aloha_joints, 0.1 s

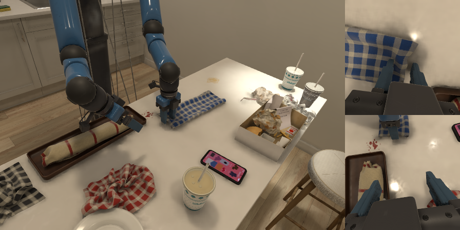R joints 24 26 80 40 -113 -101, 563 -286 1042, 7 62 -78, 100 -1 9, 94. L joints -32 37 52 -3 -89 26, 564 -76 941, 2 5 -100, -11 -99 -5, 36. Torso joints 809. Base. Camera 1043 -650 1560, -48 61 -63, 73 67 9
[-0.563, 0.649, 0.908, -0.054, -1.562, 0.455, 0.39, 0.420, 0.462, 1.389, 0.704, -1.975, -1.767, 1.00, 0.809, 0.000, 0.000, 0.000]

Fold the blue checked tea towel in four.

[-0.563, 0.649, 0.897, -0.053, -1.549, 0.455, 0.39, 0.420, 0.462, 1.390, 0.704, -1.976, -1.767, 1.00, 0.809, 0.000, 0.000, 0.000]
